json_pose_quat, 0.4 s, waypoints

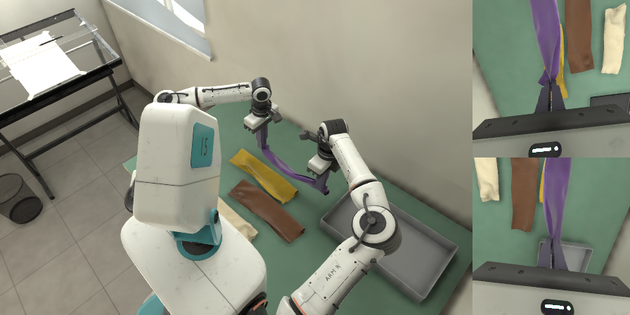R 525 -25 167, 0 0 -100, 100 0 0, 4. L 526 249 167, 0 0 -100, -100 0 0, 4. Base. Camera -40 -307 1025, 40 51 -76, 73 -68 -7
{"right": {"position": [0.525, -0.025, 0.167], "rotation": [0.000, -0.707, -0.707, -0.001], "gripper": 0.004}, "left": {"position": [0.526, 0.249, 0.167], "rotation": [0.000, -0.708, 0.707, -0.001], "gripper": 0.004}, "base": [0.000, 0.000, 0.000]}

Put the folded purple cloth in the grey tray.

{"right": {"position": [0.525, -0.024, 0.167], "rotation": [0.001, -0.710, -0.705, 0.001]}, "left": {"rotation": [-0.002, -0.706, 0.708, 0.000]}, "base": [-0.005, 0.000, -0.034]}
